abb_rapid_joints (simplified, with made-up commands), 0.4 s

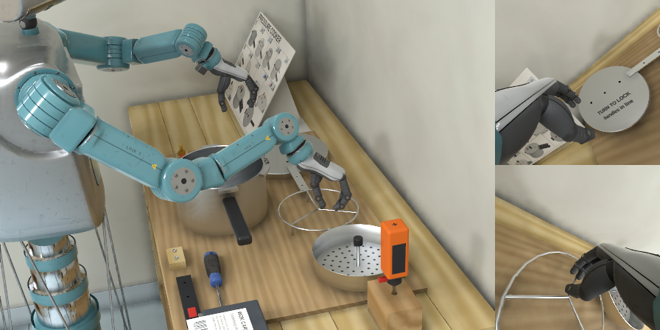R joints 49 6 -23 63 -11 -79 55, 644 -236 56, 1 -1 -100, 80 -60 2, 20, tips 15 29 124, 23 65 126, 6 63 123. L joints 61 37 -55 103 36 -83 50, 561 182 166, 0 0 -100, -100 3 0, 59, tips 15 -10 125, 21 -84 126, 4 -85 125. Torso joints 327. Base. Camera 14 -1675 994, 26 85 -46, 94 -32 -7
T_ROB_R: MoveAbsJ [48.6,5.8,-22.9,63.0,-11.1,-78.6,54.5], v10, fine, tool0;
T_ROB_R: g_MoveTo 20.1;
T_ROB_R: Set_thumb [15.3,28.6,124.4];
T_ROB_R: Set_index [23.4,64.6,125.9];
T_ROB_R: Set_middle [6.1,62.7,123.3];
T_ROB_L: MoveAbsJ [61.3,36.8,-55.1,103.0,36.4,-82.9,50.0], v10, fine, tool0;
T_ROB_L: g_MoveTo 59.4;
T_ROB_L: Set_thumb [15.2,-9.8,124.7];
T_ROB_L: Set_index [21.0,-83.8,125.7];
T_ROB_L: Set_middle [4.2,-84.6,125.3];
Set_torso [327.4];
Set_base [0.0,0.0,0.0];

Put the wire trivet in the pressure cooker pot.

T_ROB_R: MoveAbsJ [48.7,5.7,-22.6,63.7,-10.4,-80.0,53.8], v20, fine, tool0;
T_ROB_R: g_MoveTo 24.4;
T_ROB_R: Set_thumb [15.5,27.8,124.6];
T_ROB_R: Set_index [23.4,64.9,125.9];
T_ROB_R: Set_middle [7.1,71.7,128.7];
T_ROB_L: MoveAbsJ [61.4,36.8,-55.1,102.9,36.4,-82.9,49.9], v10, fine, tool0;
T_ROB_L: g_MoveTo 59.9;
T_ROB_L: Set_thumb [15.4,-9.5,124.7];
T_ROB_L: Set_index [21.0,-84.0,125.7];
T_ROB_L: Set_middle [4.2,-84.2,125.3];
Set_base [0.1,0.0,0.0];
